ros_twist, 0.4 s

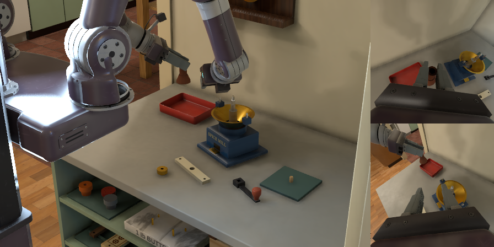R 507 -135 243, 52 63 -57, 77 -64 0, 46. L 631 72 206, 61 -57 -54, -68 -73 0, 22. Base. Camera -704 -1054 896, 68 57 -46, 64 -77 -2

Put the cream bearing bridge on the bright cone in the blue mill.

right_twist: {linear: {x: -0.134, y: 0.013, z: -0.169}, angular: {x: -0.02, y: -0.01, z: 0.40}}
right_gripper: {position: 0.087}
left_twist: {linear: {x: 0.000, y: 0.000, z: 0.000}, angular: {x: 0.00, y: 0.00, z: 0.00}}
left_gripper: {position: 0.001}
cmd_vel: {linear: {x: 0.000, y: 0.000}, angular: {z: 0.000}}
